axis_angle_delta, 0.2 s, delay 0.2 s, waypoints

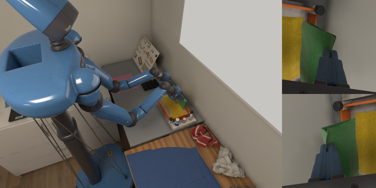R 713 -106 191, 69 -6 -72, -72 6 -69, 2. L 727 69 191, 68 -6 -73, 72 -6 69, 2. Base. Camera 80 -816 1133, 28 66 -70, 91 -42 -4

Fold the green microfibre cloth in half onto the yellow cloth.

right position: 6.1 -0.5 -0.8; rotation: 0.10 -0.99 0.00 1.3; gripper: 0.0
left position: 6.1 -0.4 -0.8; rotation: -0.01 1.00 0.04 3.3; gripper: 0.0
